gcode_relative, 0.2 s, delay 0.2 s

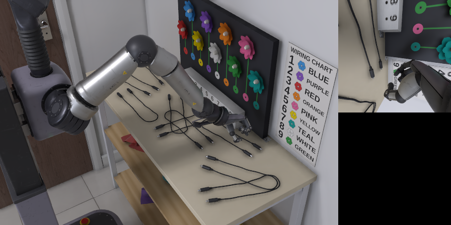R 589 -335 78, 19 -60 -78, 97 25 4, 12, tips 14 22 90, 14 57 91, 5 36 62, -9 34 55. Base. Camera -104 -1130 1013, 36 70 -62, 87 -50 -6

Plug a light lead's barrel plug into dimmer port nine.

G91 G1 X0.0 Y-0.1 Z-11.0 A-0.2 B-0.1 C-0.3 S11.9
